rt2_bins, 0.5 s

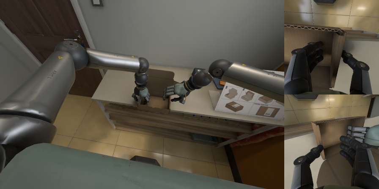R 539 -93 907, 6 48 -87, 2 87 49, 45, tips 0 -32 145, 23 30 147, 0 30 146, -23 30 147. L 549 95 821, 1 2 -100, 2 100 2, 45, tips 0 32 145, 23 -31 146, 0 -31 146, -23 -30 146. Base. Head 10 52. Camera 127 12 1443, 60 11 -79, 17 -99 0

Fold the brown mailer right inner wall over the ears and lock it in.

0 130 138 115 174 126 130 164 128 128 128 128 128 128 128 128 128 128 128 128 128 128 128 128 128 128 168 128 128 128 128 128 129 128 128 128 128 128 128 128 128 128 128 128
